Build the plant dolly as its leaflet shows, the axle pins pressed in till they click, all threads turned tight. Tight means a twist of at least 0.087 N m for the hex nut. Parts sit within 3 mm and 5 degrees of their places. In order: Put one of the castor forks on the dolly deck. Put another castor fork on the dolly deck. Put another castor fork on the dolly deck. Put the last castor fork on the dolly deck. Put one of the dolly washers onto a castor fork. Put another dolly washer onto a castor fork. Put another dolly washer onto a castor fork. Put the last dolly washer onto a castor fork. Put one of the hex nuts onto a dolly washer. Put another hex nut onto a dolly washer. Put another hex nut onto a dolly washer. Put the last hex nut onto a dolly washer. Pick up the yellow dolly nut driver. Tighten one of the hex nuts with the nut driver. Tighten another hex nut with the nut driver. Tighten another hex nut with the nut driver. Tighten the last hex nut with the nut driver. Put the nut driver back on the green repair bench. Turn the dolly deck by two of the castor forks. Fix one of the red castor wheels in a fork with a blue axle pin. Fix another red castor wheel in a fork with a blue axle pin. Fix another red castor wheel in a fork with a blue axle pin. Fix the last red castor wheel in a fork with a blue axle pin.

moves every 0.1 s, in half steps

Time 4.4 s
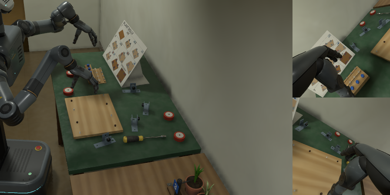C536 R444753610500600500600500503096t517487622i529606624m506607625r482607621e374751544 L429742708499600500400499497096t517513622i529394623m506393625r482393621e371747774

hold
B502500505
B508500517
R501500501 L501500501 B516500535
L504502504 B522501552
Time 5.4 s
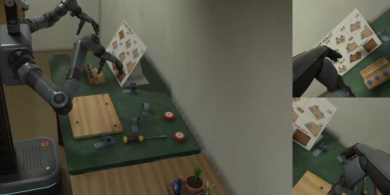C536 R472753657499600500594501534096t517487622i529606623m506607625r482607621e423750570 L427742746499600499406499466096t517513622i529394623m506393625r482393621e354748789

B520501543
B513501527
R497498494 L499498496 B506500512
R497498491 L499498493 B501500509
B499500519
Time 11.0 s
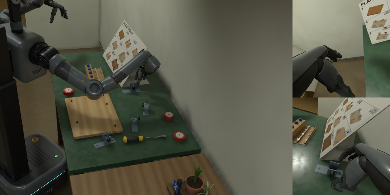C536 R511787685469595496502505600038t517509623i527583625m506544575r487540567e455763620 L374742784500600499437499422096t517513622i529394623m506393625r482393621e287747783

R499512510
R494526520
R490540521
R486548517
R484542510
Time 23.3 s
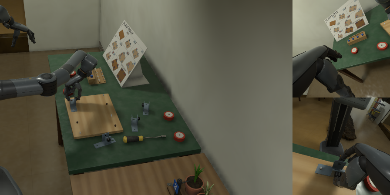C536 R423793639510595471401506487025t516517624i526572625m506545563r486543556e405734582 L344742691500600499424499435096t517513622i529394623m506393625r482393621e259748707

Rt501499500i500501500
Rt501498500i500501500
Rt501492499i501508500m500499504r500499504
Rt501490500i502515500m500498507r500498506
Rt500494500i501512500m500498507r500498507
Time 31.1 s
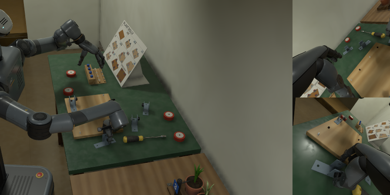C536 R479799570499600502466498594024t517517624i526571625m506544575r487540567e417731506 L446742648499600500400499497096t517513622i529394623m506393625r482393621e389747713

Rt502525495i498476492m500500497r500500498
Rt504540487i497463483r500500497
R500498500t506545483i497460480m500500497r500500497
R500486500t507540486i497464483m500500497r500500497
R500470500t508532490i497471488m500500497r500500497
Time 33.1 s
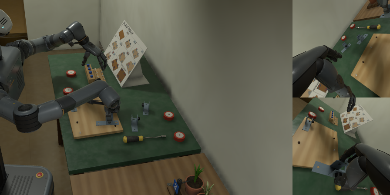C536 R480770574500600501511499599020t514520623i525568624m506545563r486543556e409716498 L448753664499600500401500516096t517513622i529394623m506393625r482393621e369755720

R523472581501574501500 L509568598501532501500
R529490598500574500500 L509568598501530501500
R530500602500574500500 L508562588501528499500
R528504596501574499500 L508554576501524499500
R523526581501574499500 L504542558503520500500
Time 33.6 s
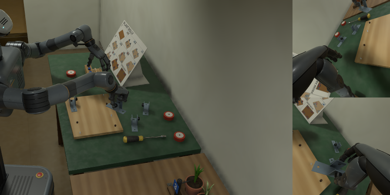C536 R488767601499600501577500564020t514520623i525569624m506545563r486543556e415704511 L451771690500600499410500543096t517513622i529394623m506393625r482393621e354767719

R518550561500574497500t512545481 L503528540503514500500
R512572538499572499500 L503514520
R508580520501566499500e529530555 L501504504500502500500
R504570507501550499500e522530543
R501548504499534499500e514522531 L499498499
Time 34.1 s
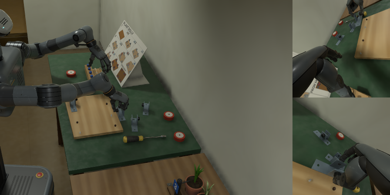C536 R490784608500600501599500516021t517519623i525569624m506545563r486543556e423709526 L451774694500600500412500548096t517513622i529394623m506393625r482393621e353768718

R500524503499518499500e508512520
R500508500
hold
hold
R480504491499496501500
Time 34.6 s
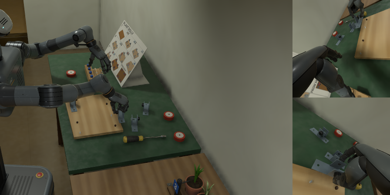C536 R491787608501600501600499508021t518519623i525569624m506545563r486543556e424711529 L451774694500600500412500548096t517513622i529394623m506393625r482393621e353768718

R463510486499494501500
R459514484499492501500
R466514486499494501500
R482508493499496501500
hold
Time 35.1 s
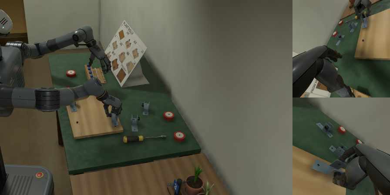C536 R482790605500600499599500514021t518519623i525569624m506545563r486543556e422711523 L451774694500600500412500548096t517513622i529394623m506393625r482393621e353768718

R500498500
hold
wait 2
R500500500
R500502500500498500500t508545481
R500506500
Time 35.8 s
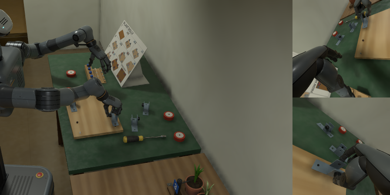C536 R482791605499600499599501515021t517519623i525569624m506545563r486543556e422711523 L451774694500600500412500547096t517513622i529394623m506393625r482393621e353768718

R500506500
R500506500
R500506500
R500508500
R499510499
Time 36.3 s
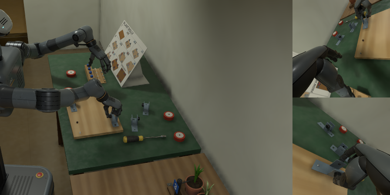C536 R482793605499600499599501515021t517519623i525569624m506545563r486543556e423712523 L451774694500600500412500547096t517513622i529394623m506393625r482393621e353768718

hold
R500502500
R500500500
R500502500
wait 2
R500500500t504525494i498477492
Rt500499500i500499500
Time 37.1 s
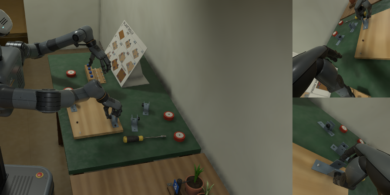C536 R482794605499600499599501515021t517519623i525569625m506545563r486543556e423713523 L451774694500600500412500547096t517513622i529394623m506393625r482393621e353768718

Ri500501500
Rt500499500i500501500
Rt501499500i500501500
Rt501499500i500502500
Rt501494499i501508500m500499504r500499504
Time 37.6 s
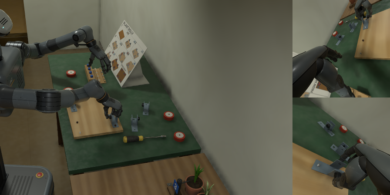C536 R482794605499600499599501515027t517515624i526573625m506545563r486543556e423713523 L451774694500600500412500547096t517513622i529394623m506393625r482393621e353768718

Rt500491500i501515500m500500506r500499505
Rt500494500i501511500m500501507r500499505
Ri500503500m500500506r500499505
Rt500501500m500499505r500499505
Rm500499504r500499504
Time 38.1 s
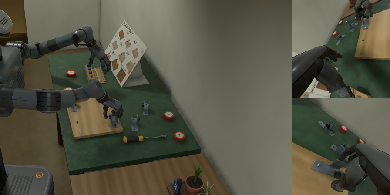C536 R482794605499600499599501515038t517509623i527583625m506544573r487540565e423713523 L451774694500600500412500547096t517513622i529394623m506393625r482393621e353768718

R500492500
R500480500
R499466499
R499454499
R500452500
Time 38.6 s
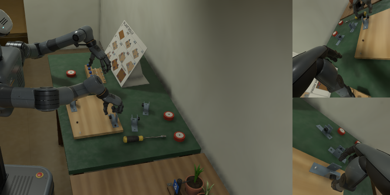C536 R482787605500600499599501515037t517509623i527583625m506544575r487540566e422710522 L451774694500600500412500547096t517513622i529394623m506393625r482393621e353768718

R499462501
R499478501
R500490500
hold
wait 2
Lm500507500r500502500
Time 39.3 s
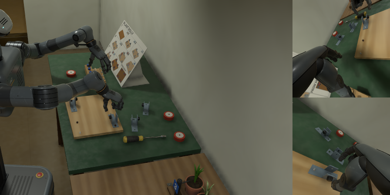C536 R482781605499600499599501515037t517509623i527583625m506544575r487540566e421707521 L451774694500600500412500547096t517513622i529394623m506393625r482393621e353768718

Lm500533495r502520501
Li500501500m500555474r504551488
Lm500550458r505561459
R500498500 Lm500527462r503541450
hold
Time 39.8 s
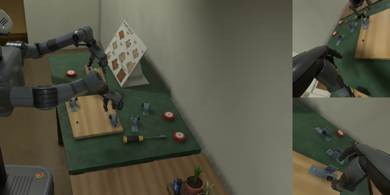C536 R482781605499600499599501515037t517509623i527583625m506544575r487540566e421707521 L451774694500600500412500547072t517513622i529395624m506455585r487459584e353768718

Lm500502493
Lm500500495r500500494
R499500496 L503500497t500497501i499508502m500500496r500500496
R496500482500498500500e492490486 L516502490500496500500t500492502i499513502
R490498462500494500500 L533504479500490500500t500488502i499515501
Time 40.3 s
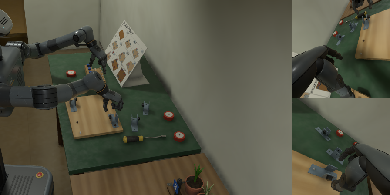C536 R482781604499600499599501515037t517509623i527583625m506544575r487540566e420706520 L452774693500600500411500546064t517510623i528403625m506456575r487460568e354767718

R483494438500492500500 L554508464500484500500t500489501i499511500
R478494415500490500500 L571510452500480497500t500489500i499509500
R475494401500488500500 L582512444500478497500t500491500i500504500
R472494395500488500500e433492415 L590514440499476499500t500498500i500499500
R472492395500488500500e424490420 L592514440499474499500t500490500i499511499m500500498r500499498
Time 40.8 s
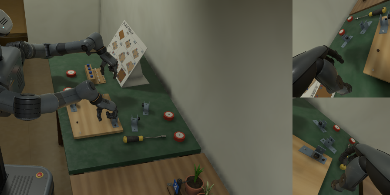C536 R476780581500600499597500525037t517509623i527583625m506544575r487540566e407705500 L472777680500600500404500529042t517494624i527415625m506456575r487460567e371765716

R472490395499488501500 L592514440500474497500t500500499i500502500m500500499r500500499
R471492394500488503500 L592514440500476497500t500499500
R472494392501488501500 L592516440500476497500t500501500m500500501
R472492392500486500500 L594516438500474497500t500499500
R472492395499486501500 L592514437500474497500
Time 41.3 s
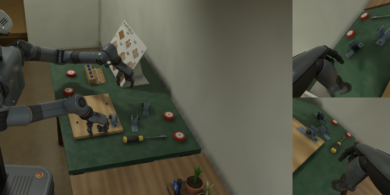C536 R469778555500600500594500535037t517509623i527583625m506544575r487540566e382706481 L494781666500600500400500509039t517492624i527417625m506456575r487460566e395765701

R472492395499488501500 L592514440499474496500
R472492395499488501500 L591516441499474496500
R471492394500488500500 L585514444500478497500
R472492395500486500500 L574512450500480497500
R475492404499488501500 L555508462500484497500
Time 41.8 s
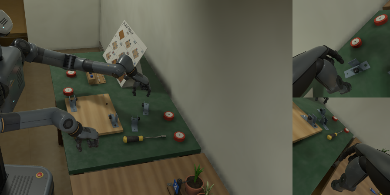C536 R460775524501600500588499547037t517509623i527583625m506544575r487540566e359709475 L520785649501600500401501484038t517491624i527417625m506456575r487460566e413760679

R478492418499490501500 L537506475501490499500
R482494439499492501500 L517504489
R488496459499494501500 L504502496500498497500
R494498480
hold
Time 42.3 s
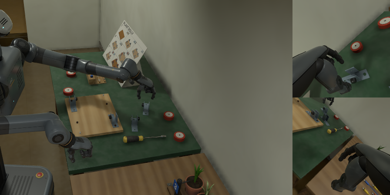C536 R456774509500600500585500552037t517509623i527583625m506544575r487540566e351711474 L524786645502600500402502479038t517491624i527417625m506456575r487460566e416758673

hold
L501514499500502500500
L503530497
R500500500 L503544497
L503548497500502500500
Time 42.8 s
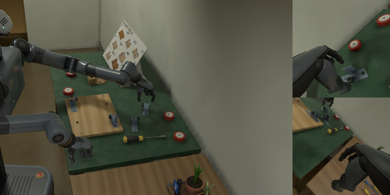C536 R456774509500600500585500552037t517509623i527583625m506544575r487540566e351711474 L525791645502600500402502480038t517491624i527417625m506456575r487460566e416760672

L500542497
L500530500
L500514500
hold
hold
